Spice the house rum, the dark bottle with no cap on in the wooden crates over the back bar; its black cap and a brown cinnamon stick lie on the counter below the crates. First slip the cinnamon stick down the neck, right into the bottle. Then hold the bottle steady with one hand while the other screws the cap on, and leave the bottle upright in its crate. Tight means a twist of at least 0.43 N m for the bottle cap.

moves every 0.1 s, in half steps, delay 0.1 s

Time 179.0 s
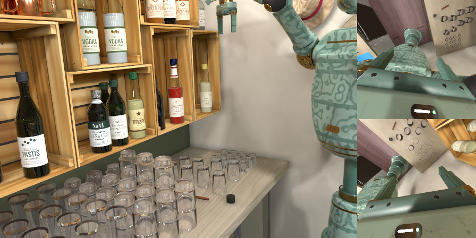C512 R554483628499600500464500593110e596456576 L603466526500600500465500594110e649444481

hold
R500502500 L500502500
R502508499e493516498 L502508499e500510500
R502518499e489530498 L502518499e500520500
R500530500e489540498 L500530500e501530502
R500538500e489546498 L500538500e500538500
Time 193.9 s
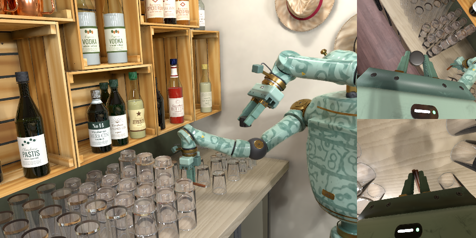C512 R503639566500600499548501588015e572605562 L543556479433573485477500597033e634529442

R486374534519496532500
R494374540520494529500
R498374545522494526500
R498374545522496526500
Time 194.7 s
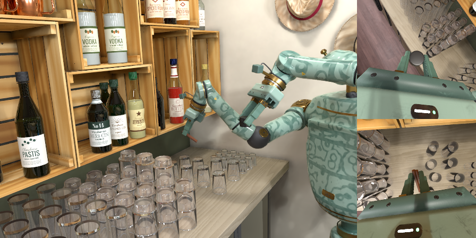C512 R499587582457587524541495591015e572590554 L543556479433573485477500597033e634529442

R487370536519496538500
R484368533518496540500
R481368530517494543500
R477366527516494547500
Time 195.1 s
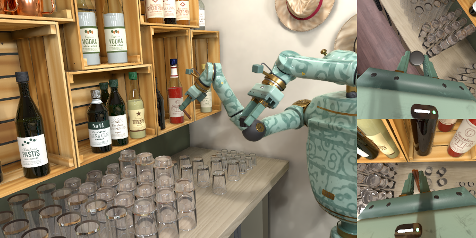C512 R496560589435569533540494592015e569583558 L543556479433573485477500597033e634529442

R474364524517492549500e481476536
R472362522515492552500e482474535
R467364522515492552500
R460372524515492550500
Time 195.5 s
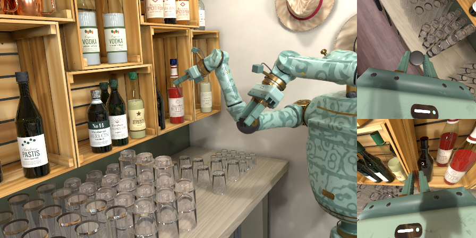C512 R490532594415539535537497593015e565577565 L543556479433573485477500597033e634529442

R441398531512494540500
R427430535508496529500
R430464530503496516500
R446488522
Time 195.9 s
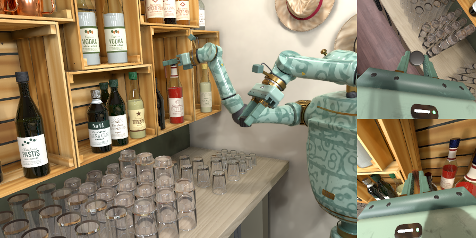C512 R478513601407514535535499594015e562570574 L543556479433573485477500597033e634529442

R472498512
R491502503
hold
hold
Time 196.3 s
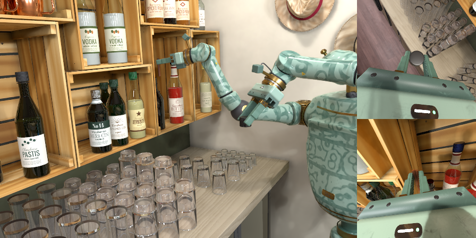C512 R473512603407513534534500594015e561566578 L543556479433573485477500597033e634529442

hold
hold
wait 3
R491500518
R478502535
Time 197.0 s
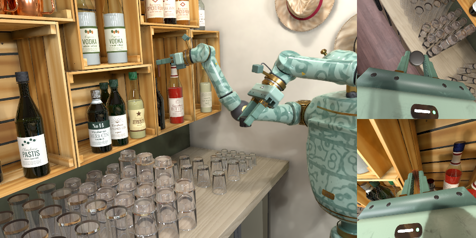C512 R472512603407513533534500594015e561567578 L543556479433573485477500597033e634529442

R469502553
R466500556
R472498548501500502500
R482498534
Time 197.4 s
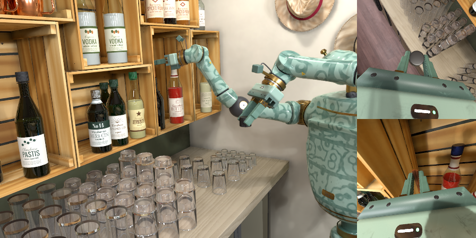C512 R466513613407513534534500594015e560563583 L542556479433573485477500597033e634529442

R491500518
hold
hold
hold
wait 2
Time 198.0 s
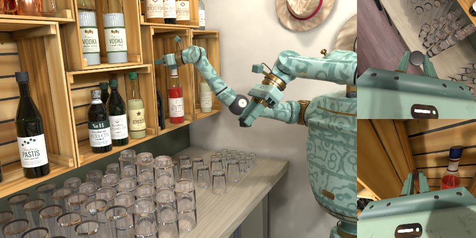C512 R464513616407512534534500594015e560562587 L543556479433573485477500597033e634529442

R503496501
hold
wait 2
R504500499
R505500496
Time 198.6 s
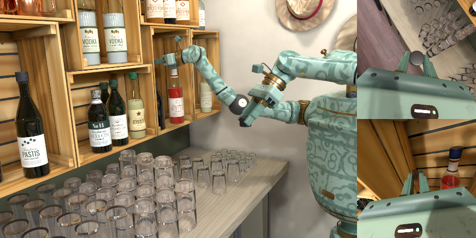C512 R464512616407512534534500594015e560561587 L543556479433573485477500597033e634529442

R507502496499500498500
R507502496
R508502497
R504506499
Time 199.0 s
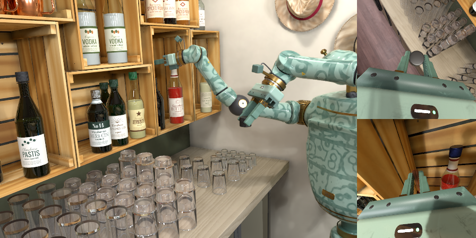C512 R465513615407513534534500594015e560562586 L543556479433573485477500597033e634529442

R502510499
R500510500
R503508501
R503510501e497516505
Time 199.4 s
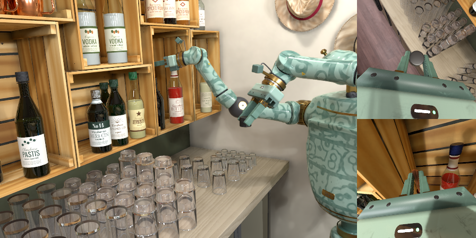C512 R465515615407513534534500594015e560564585 L543556479433573485477500597033e634529442

R502510499
R501510502
R502508499
R502510499
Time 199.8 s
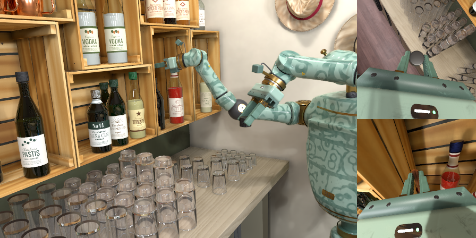C512 R465517615407513534534500594015e559567586 L542556479433573485477500597033e634529442

R502510499
R500510500
R500510500
R502510499
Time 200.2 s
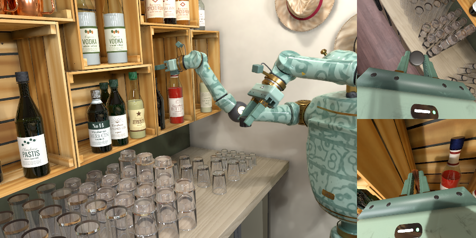C512 R465519615407513534534500594015e559569585 L543556479433573485477500597033e634529442

R503510501
R503508501
R501508502
R500510500
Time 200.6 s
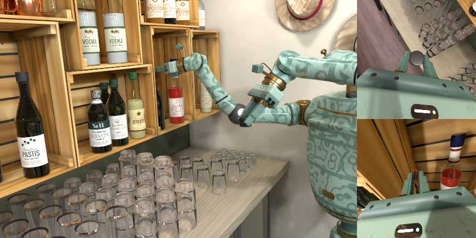C512 R465522615407513534534500594015e559572585 L543556479433573485477500597033e634529442

R502508499
hold
hold
hold
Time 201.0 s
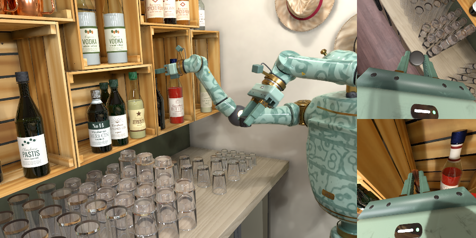C512 R465523615407513534534500594015e559573584 L543556479433573485477500597033e634529442

R501498502500500500540 L512484517
R501504502500498500540 L524466534500498500500
R501526502499488498540 L539448554
R499554503498478494540 L546436567500498500500
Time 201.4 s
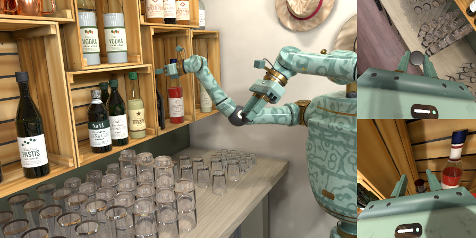C512 R465524615406513532533500594055e559573584 L546552483434573484476499597033e634526444

R493576504497472492532e500558519 L550428574500498500500
R491586503497472492500e501562523 L553428575499498498500
R488584502498480494500e503558516 L550432572500498500500
R488576502498488494500e505548509 L545438565500496500500
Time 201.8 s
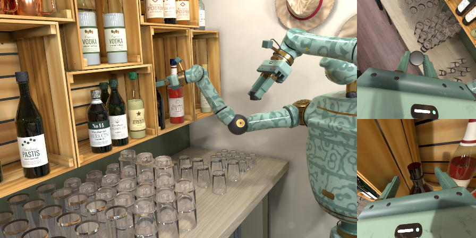C512 R464540616403518514515500599091e559584587 L556537499434573483475500597033e638517454

R487572500500494494500e508542504 L535452547
R487570500500498494500e510540499 L524466532
R487562500e508534497 L512484517
R489550499499500496500e508526497
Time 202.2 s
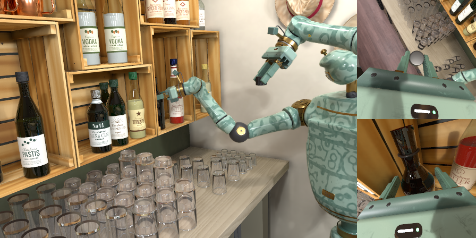C512 R461555616403522511511500599091e560593588 L562528508434573482473500596033e641511463

R496528499e504514499
Re502506499
R502500499
R500498500500502500460
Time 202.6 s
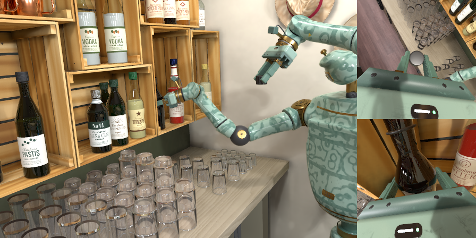C512 R460560616403523511511500599091e561597588 L563528508434573482473500596033e641511464

R500498500500500500460
R501500497500500500460
R502500499500500500490
R501500497500500500490
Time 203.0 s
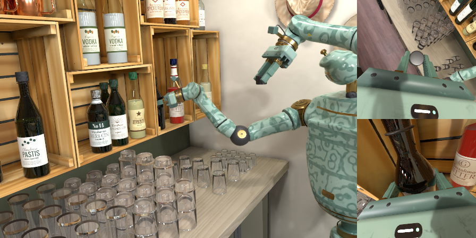C512 R460560616403523511512500599078e561597588 L563528508434573482473500596033e641511464

R501500497500500500490
hold
hold
hold
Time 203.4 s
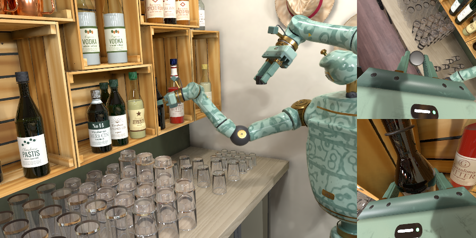C512 R460560616403523511512501599078e561597588 L563528508434573482473500596033e641511464

hold
hold
hold
L502498499
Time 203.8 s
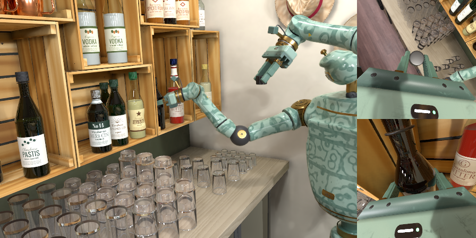C512 R460560616403523511512500599078e561597588 L563528508434573482473500596033e641511464

hold
hold
hold
R501486497
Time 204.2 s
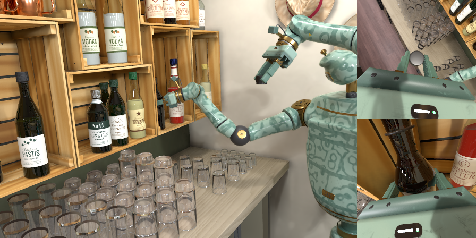C512 R460560616403523511512500599078e561597588 L563528508434573482473500596033e642511464

R503474495502498499500
R514464491
R532462487
R559466476
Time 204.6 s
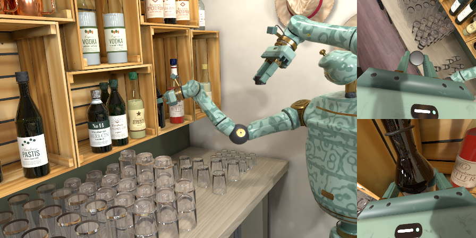C512 R460557615403524510511500599078e561595588 L562528508434573482473500596033e642511464

R579478465e514538480 L508498497
R595488455e520550478
R601492449e523550475
R602494440499496503500e523546473
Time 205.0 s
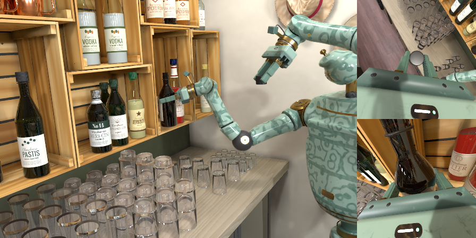C512 R477555608403524511511499599078e563602584 L562528508434573482473500596033e642511464

R595498432498492501500e523540473
R586502422500488500500e524536471 L504498501
R581504414501484502500e525532468
R576508407501482502500e527532468
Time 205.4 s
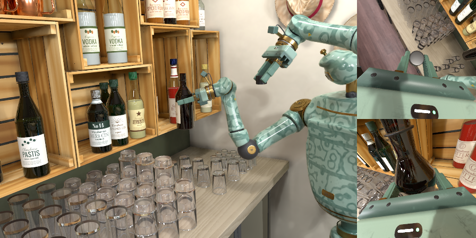C512 R495556593403524505505499600078e568610578 L562528508434573482473500596033e642511464

R574510405500482500500e527530468
R574510405498480501500e529526467
R575510405498480501500e530526464
R575508405500480500500e528522463
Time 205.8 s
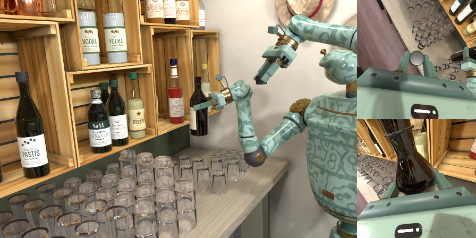C512 R510560574403524492491500600078e574616572 L562528508434573482473500596033e642511464

R574508405500480500500e530520463
R574510405501480502500e536520463
R576510407501482502500e540520461
R578510406500480500500e536518463
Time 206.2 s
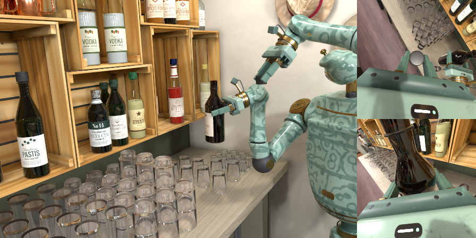C512 R525563555405524479478499598078e581621564 L562528508434573482473500596033e642511464

R575510405500480500500e521514482
R574510405500480500500e517514488
R574510405500480500500e526512478
R574506401498476501500e520506483
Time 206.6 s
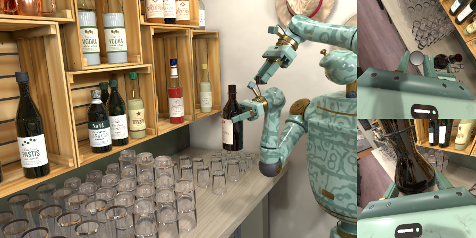C512 R540566535409525467465500594078e587624560 L562528508434573482473500596033e642511464

R571504398498474501500e506502494
R565504400500470500500e507500489
R558500404501470502500e502496489
R547496421501474502500e492494494
